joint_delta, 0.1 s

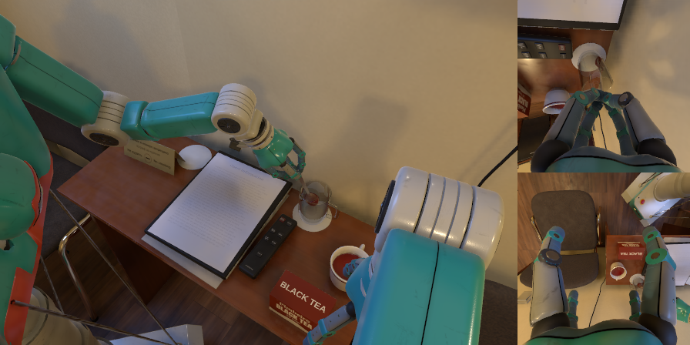R joints 81 47 -68 85 91 -92 -36, 518 -197 1066, 0 0 -100, 0 100 0, 126, tips 0 -73 123, 72 0 123, 0 72 123, -72 0 123. L joints 25 14 -20 97 11 -82 -54, 545 194 890, 55 -7 -83, -9 99 -14, 0, tips 0 2 121, 5 0 122, 0 -7 122, -7 0 122. Torso joints 529. Camera 368 -325 1517, 12 64 -76, 98 -21 -2

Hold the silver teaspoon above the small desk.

Lt499483488i472492477m496538457r540499444
